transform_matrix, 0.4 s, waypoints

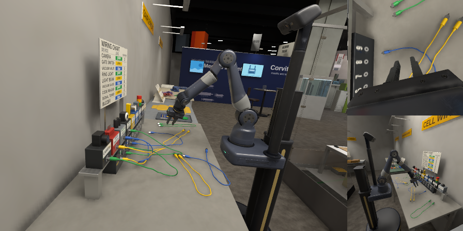R 521 -121 111, 31 -41 -86, -93 -30 -19, 30. Base. Camera 505 1039 474, 0 -97 -26, -100 -2 9
matrix: 0.183 -0.934 0.306 0.521 -0.862 -0.302 -0.407 -0.121 0.472 -0.189 -0.861 0.111; gripper: 0.030
base: 0.000 0.000 0.000

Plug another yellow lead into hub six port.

matrix: -0.226 -0.973 -0.053 0.445 -0.839 0.221 -0.497 -0.217 0.496 -0.068 -0.866 0.100
